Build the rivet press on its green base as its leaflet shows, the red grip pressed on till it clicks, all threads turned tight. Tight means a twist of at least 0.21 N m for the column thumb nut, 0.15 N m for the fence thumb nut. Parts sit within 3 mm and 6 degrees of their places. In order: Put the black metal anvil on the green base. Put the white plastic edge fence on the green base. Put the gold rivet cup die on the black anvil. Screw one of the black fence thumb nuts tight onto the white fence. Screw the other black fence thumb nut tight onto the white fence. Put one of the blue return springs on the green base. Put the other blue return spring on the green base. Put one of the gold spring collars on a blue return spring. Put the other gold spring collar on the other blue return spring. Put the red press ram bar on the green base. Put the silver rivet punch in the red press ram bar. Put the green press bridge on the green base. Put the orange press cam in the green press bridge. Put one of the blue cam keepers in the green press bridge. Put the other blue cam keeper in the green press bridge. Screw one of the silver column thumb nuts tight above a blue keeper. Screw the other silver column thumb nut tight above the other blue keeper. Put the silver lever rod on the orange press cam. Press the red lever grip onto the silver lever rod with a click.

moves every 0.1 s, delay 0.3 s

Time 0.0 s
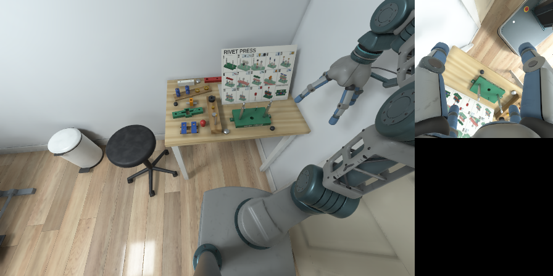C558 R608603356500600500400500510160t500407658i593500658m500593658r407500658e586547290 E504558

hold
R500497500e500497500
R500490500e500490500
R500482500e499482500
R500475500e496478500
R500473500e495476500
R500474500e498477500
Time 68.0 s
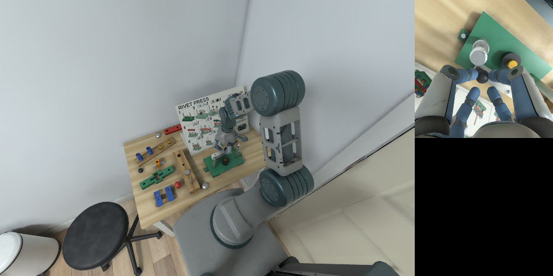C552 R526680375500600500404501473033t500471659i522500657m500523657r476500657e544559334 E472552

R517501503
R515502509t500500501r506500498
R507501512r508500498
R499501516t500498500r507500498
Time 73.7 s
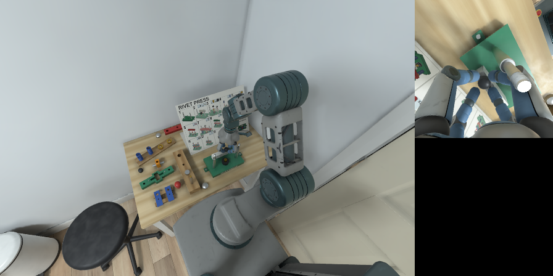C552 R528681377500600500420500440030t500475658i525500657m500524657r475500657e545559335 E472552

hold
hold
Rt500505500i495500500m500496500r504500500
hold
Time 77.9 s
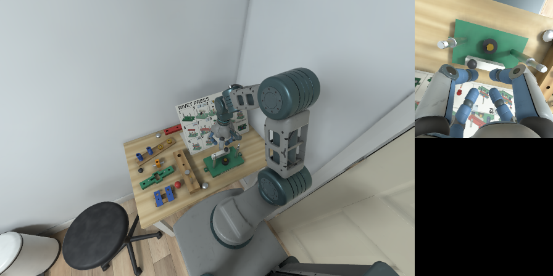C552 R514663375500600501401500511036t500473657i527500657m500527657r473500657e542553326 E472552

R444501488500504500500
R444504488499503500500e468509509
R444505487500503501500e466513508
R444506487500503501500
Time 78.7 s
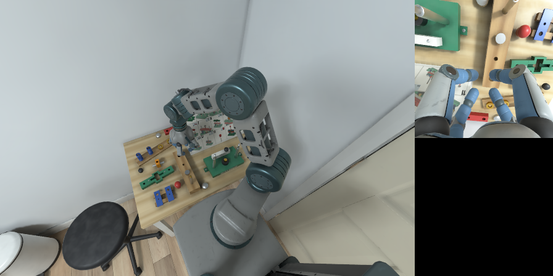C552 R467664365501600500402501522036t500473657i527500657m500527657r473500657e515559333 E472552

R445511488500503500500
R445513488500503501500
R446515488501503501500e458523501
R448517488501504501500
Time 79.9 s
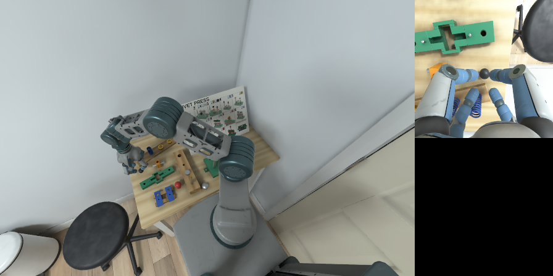C552 R409686353501600500406501533036t500473657i527500657m500527657r473500657e468583337 E472552

hold
hold
R501507500
R501515500
R501518500
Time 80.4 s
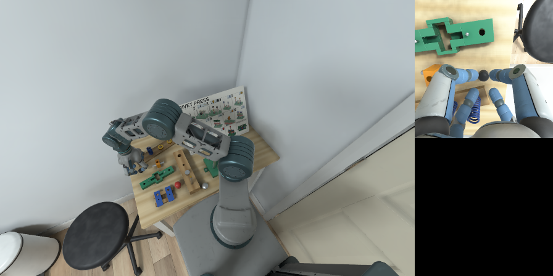C552 R409687353500600500406500533036t500473657i527500657m500527657r473500657e468583337 E472552

R500516500
R500509500
R500504500
hold
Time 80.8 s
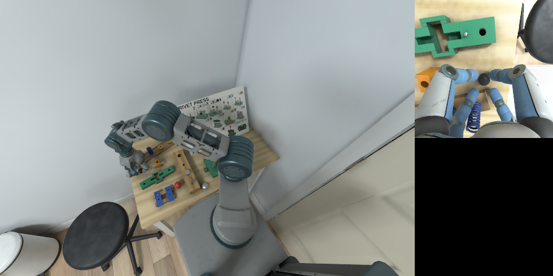C552 R410694353500600500406500533036t500473657i527500657m500527657r473500657e466587338 E472552

hold
Rt500504500i496500500m500496500r504500500
hold
Rt500504500i496500500m500496500r504500500
Rt500504500i496500500m500496500r504500500
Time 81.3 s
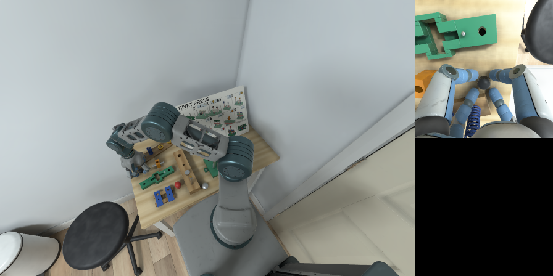C552 R410695353500600500406500533032t500475657i526500657m500526657r474500657e466587338 E472552

Rt500504500i496500500m500496500r504500500
Rt500504500i496500500m500496500r504500500
Rt500502500i496500500m500495500r504500500
Rt500501500i499500500m500498500r501500500
Rt500504497i493500496m500492496r507500496
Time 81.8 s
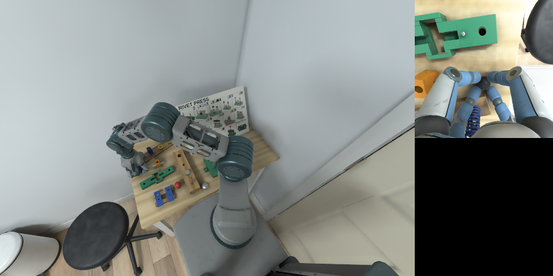C552 R410694353500600500406500533023t500480657i521500657m500521658r479500657e466587338 E472552

Rt500509496i487500493m500487493r513500493
Rt500511495i483500492m500483491r516500492
Ri485500492m500484492
hold
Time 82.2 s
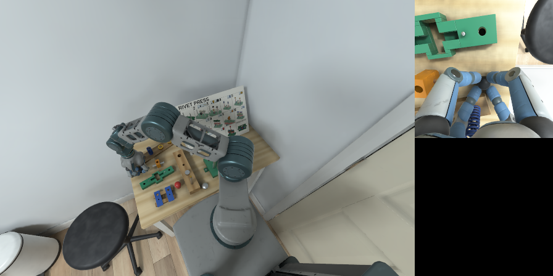C552 R410695353500600500406500533020t500481657i520500657m500520657r481500657e466587338 E472552

hold
R501490500
R503479501
R513468506500501500500e521481500
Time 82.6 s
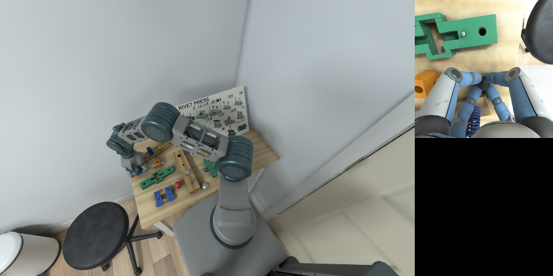C552 R410695353500600500406500533019t500481657i519500657m500520657r481500657e466587338 E472552

R524464511500502500500e529479502
R536468516500503500500
R544475519500503500500
R548484521500503499500
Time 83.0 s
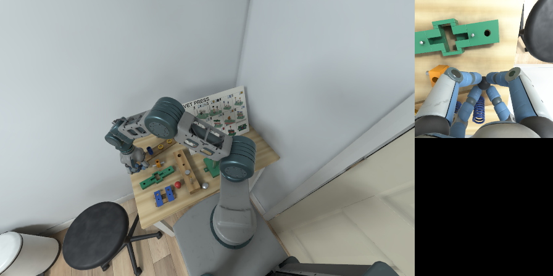C552 R415683355500600500406500534019t500481657i519500657m500520657r481500657e474579338 E472552

R550488522499504499500
R551491520499504499500
R552491519500504500500
R553492516500504500500
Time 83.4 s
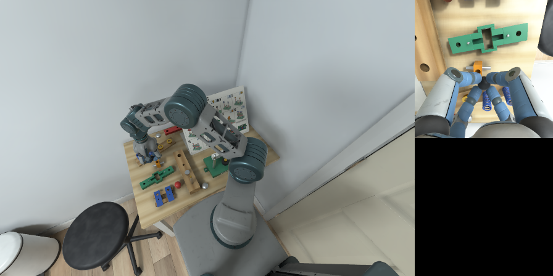C552 R434675363500600500408500539019t500481657i519500657m500520657r481500657e490570339 E472552

R554492513500504499500e539487497
R554492511500504499500e538490494
R555491508500504499500
R555491505500504500500
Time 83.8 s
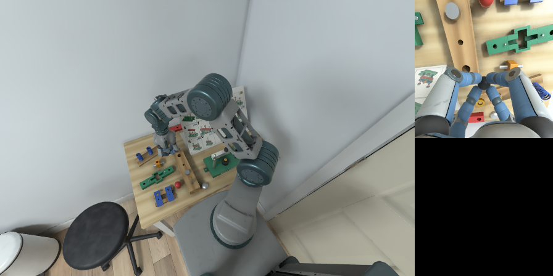C552 R457671370499600500410499544019t500481657i519500657m500520657r481500657e507564339 E472552

R555492502499504500500
R555493499499504499500
R555494498500504499500
R555499497500503499500
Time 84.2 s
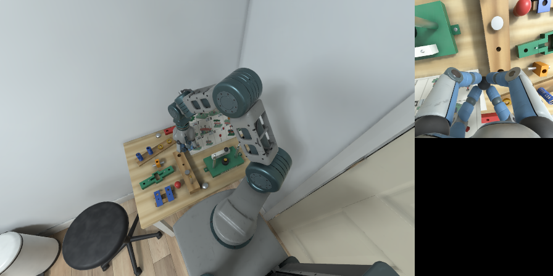C552 R480667372499600500413499549019t500481657i519500657m500520657r481500657e523558334 E472552

R554505497500503500500
R546516497500503500500
R534524497
R519526499499501499500
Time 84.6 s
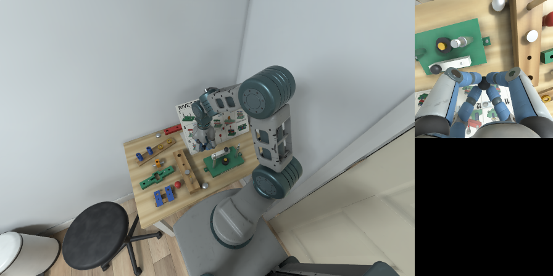C552 R503667370499600500415499553019t500481657i519500657m500520657r481500657e537554328 E472552

R507522500
R502513500e496507504
hold
hold
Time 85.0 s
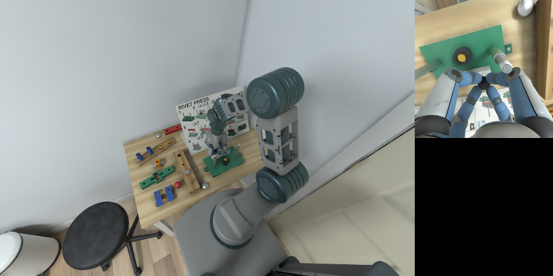C552 R513678369500600499416500555019t500481657i519500657m500520657r481500657e538556331 E472552

hold
hold
R499500500
R499501501
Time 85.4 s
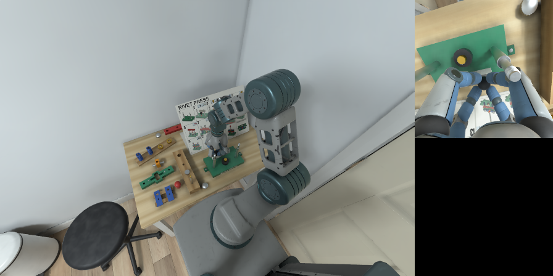C552 R513678369500600500416500555019t500481657i519500657m500520657r481500657e538557331 E472552

R499502501
R500502500
R500502500
R500503500
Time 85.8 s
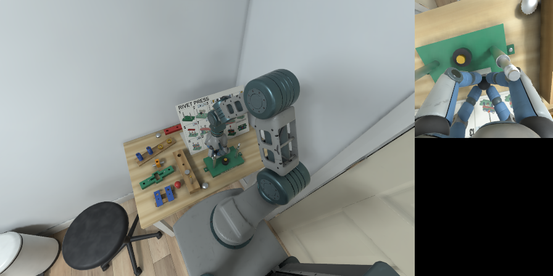C552 R512678370500600500416500555019t500481657i519500657m500520657r481500657e538557331 E472552

R500504500
R500504500
hold
hold
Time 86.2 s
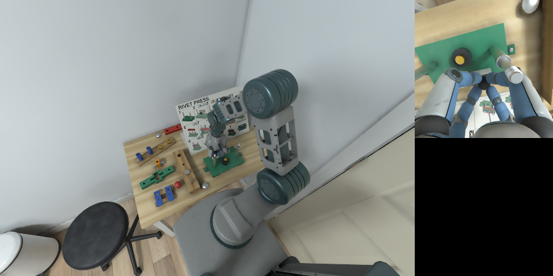C552 R512679370500600500416500555019t500481657i519500657m500520657r481500657e538558332 E472552

R500501500500513500500
R500500500500527500500
R500500500500534500500i486499493r514499493
R500500500500532500500
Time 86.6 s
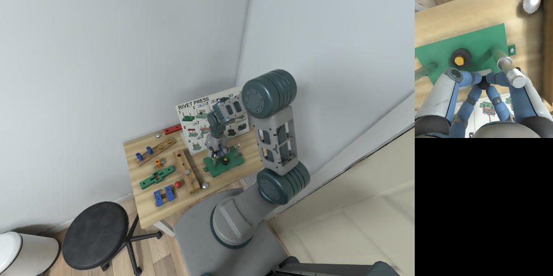C552 R513680370500600500424500565019t500481657i519500656m500519657r481500657e537558333 E472552

R500500500500520500500
hold
hold
hold
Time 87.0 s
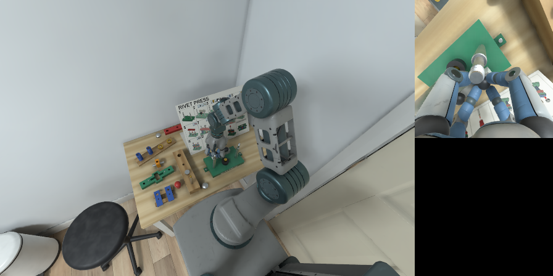C552 R513680370500600500452500588019t500481657i519500657m500519657r481500657e537558332 E472552

Rt500505498i493499497m500492496r507499497
Rt500499500i501500500m500501500r499500500
Rt500498500i502500500m500502500r498500500
Rt500497500i503500500m500503500r497500500
hold
Rm500501500
R500500501500496500500t500499500m500501500
R499499501500489500500t500499500i501500500m500501500r499500500
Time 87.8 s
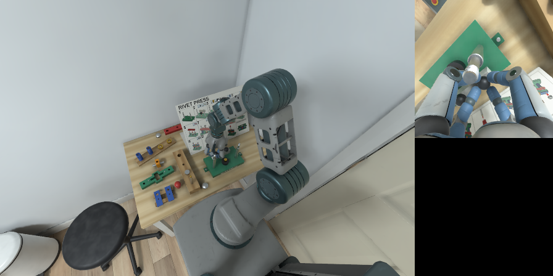C552 R513680370500600500452500588026t500478657i522500657m500522657r478500657e537558333 E472552

R495499502500487500500
R489500504m500501500
R488500501
R492500494
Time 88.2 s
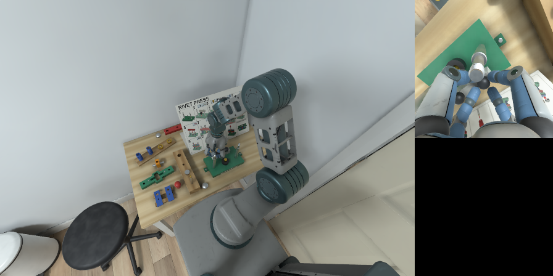C552 R512680370500600500442500581028t500476657i523500657m500523657r477500657e537558333 E472552

R499500488r501500500
R507501487t500504499
R513501489t500501499r507500498
R514501496t500500501r510500497
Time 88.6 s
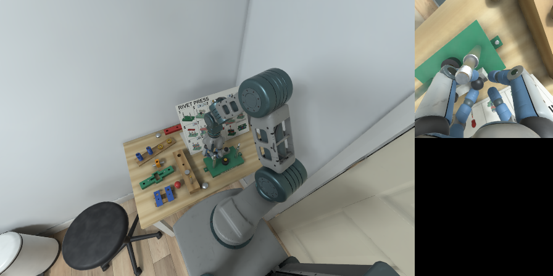C552 R509679369500600501440499580030t500475657i524500657m500524657r470500659e536557332 E472552

R514500504t500499500m500499500r509500497
R513500510
R508500514m500493498r500500501
R500501515m500492497r497500501
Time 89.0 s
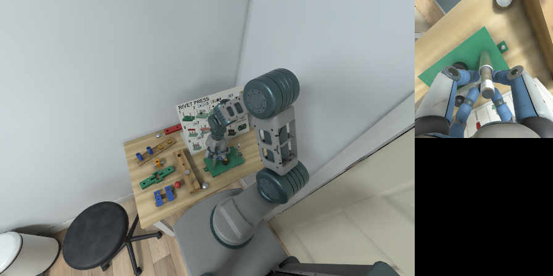C552 R514680367499600500440499580035t500476658i524500657m500530659r477500657e539557331 E472552

R492501514i496500499m500494498e496506507
R487501511i492500498m500499500e493505505
R486500503i490500497e492502502
R485499496i492500498m500502501e492500499
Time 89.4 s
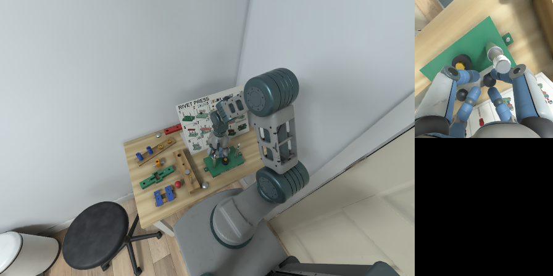C552 R514680372499600499440500580028t500476657i531500659m500523657r477500657e538558334 E472552

R486500490t500505499i494500498e495499494
R491500486t500507497i495500498m500496498r505500498
R500500486t500506499i502500501m500501500r499500500
R507500486t500504499i504500501r503500499
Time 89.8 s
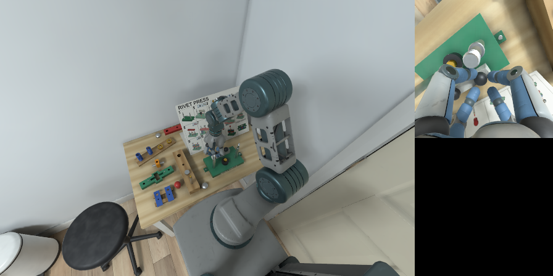C552 R510680371500600500440500580034t500470659i521500657m500523657r476500657e535559334 E472552

R512500489r506500498
R515500496t500500501r509500498
R514500504t500499500r508500497
R513501510m500496499
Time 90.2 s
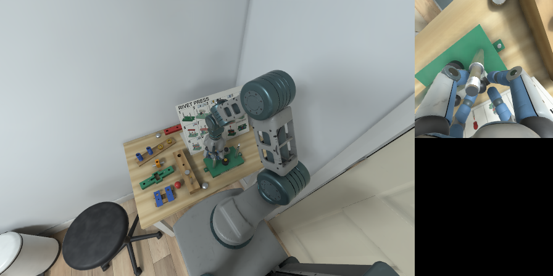C552 R512680367500600500440500580029t500476657i523500657m500525657r471500659e537558331 E472552

R507500514m500493498r501500500
R500500515m500492498r498500501
R492500514
R487501511i492500498m500499499
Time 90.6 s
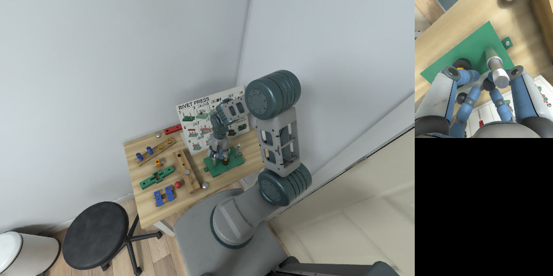C552 R516680370500600499440500580031t500476657i529500659m500526658r478500657e539558332 E472552

R485500503i490500497m500501500
R485499495i492500498
R486500490t500505499i494500498
R491500487t500507498i499500500m500501500
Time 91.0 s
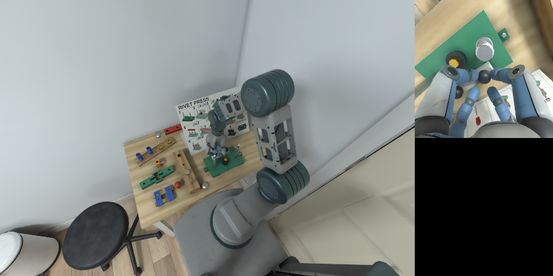C552 R512680373500600499441501580033t500471658i526500658m500523657r476500657e536559335 E472552

R500500487t500508498i502500501
R507500486t500506498i503500501
R513500489t500503499r507500498
R514500496t500499500r509500497
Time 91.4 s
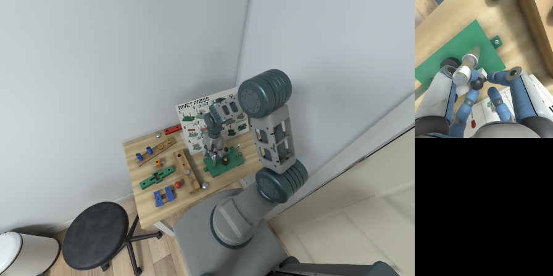C552 R510680368500600500440499580028t500477657i522500657m500524657r469500659e535558332 E472552

R514500504t500497501m500499500r508500497
R513501510
R508501514m500493498r500500499
R499500515m500492498r498500501
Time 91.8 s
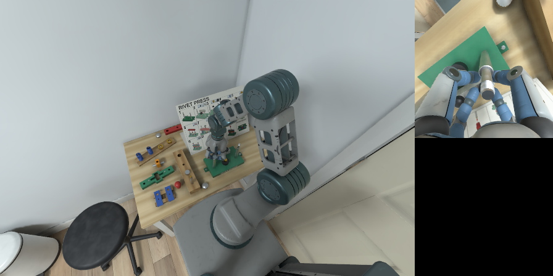C552 R514680367499600500440499580034t500477657i524500658m500530659r477500657e539557331 E472552

R492500514m500494498
R487501511i493500498m500499500r498500501
R486500503i491500497m500501500
R485499496i491500497
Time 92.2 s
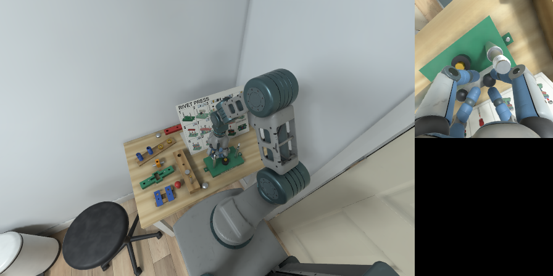C552 R514680372499600499440500580028t500476657i531500660m500523657r477500657e538558334 E472552

R486500490t500505498e495500492
R490500487t500507498i499500500m500501500
R499499486t500508497i502500500
R507500486t500506498i503500501r503500499
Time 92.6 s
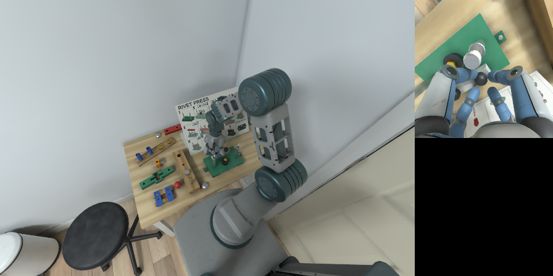C552 R510681371500600500440500580034t500471659i522500657m500524657r476500657e535559334 E472552

R513500489t500502499r507500498
R515500496t500498500r509500497
R514500505t500497501r509500497
R512501511t500498501m500495499r504500499
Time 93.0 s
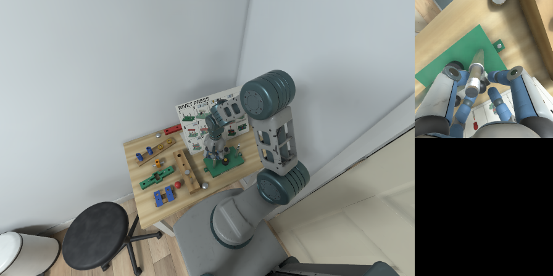C552 R512680366499600500440499580030t500478656i524500657m500527658r472500659e537558331 E472552

R507501513m500492498r499500500
R499500514m500492498r498500501
R492500514m500494498
R487500511i493500497m500499499
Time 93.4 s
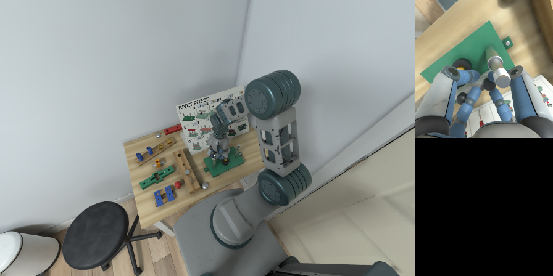C552 R516680370499600499440500580032t500476657i528500659m500527658r478500657e539558332 E472552

R485500504i491500497m500501500r499500500
R485499496i492500497m500502501
R486500490
R491500486t500507498i499500500
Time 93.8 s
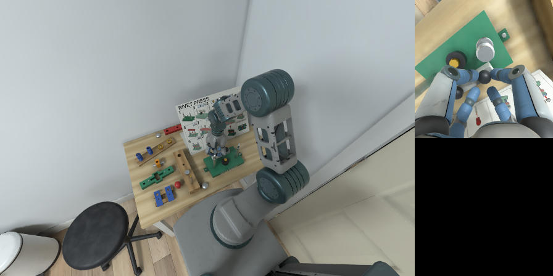C552 R512681373500600499441501580032t500471659i526500658m500522657r476500657e536559335 E472552

R499499486t500508497i502500501m500501500
R507500486t500506498r503500499
R512501489t500502499r507500498
R515500496t500499501r509500498
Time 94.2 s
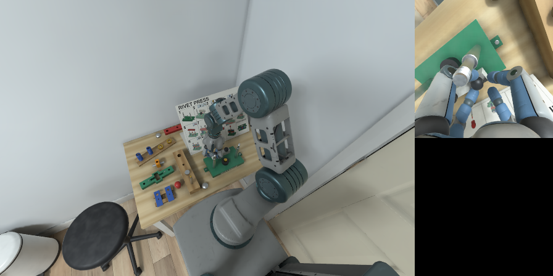C552 R509680369500600501441499580029t500476657i522500657m500524658r470500659e535558332 E472552

R514500505t500498501r509500497
R513500511t500498501m500495499r506500498
R507501513m500493498r501500500
R499500514m500493498r498500501
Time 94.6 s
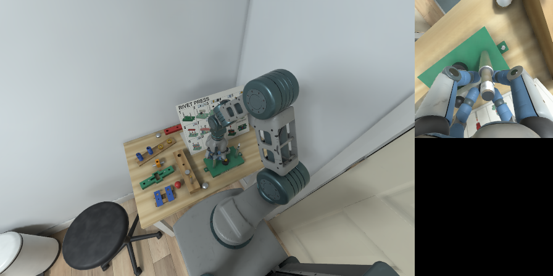C552 R515680368499600500440499580034t500477657i524500657m500530659r478500657e538557331 E472552

R492500514m500494498r497500501
R488500511i493500498m500499499
R486500504i491500497m500501500
R485500496i492500497
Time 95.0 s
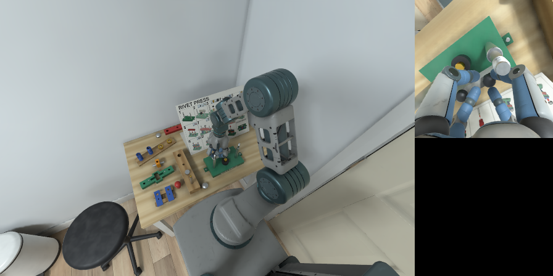C552 R514680373500600499440500580027t500476658i530500659m500522657r477500657e538558334 E472552

R485500490i493500498
R490500487t500507498i499500500e499498489
R500499486t500508497i502500501
R508500486
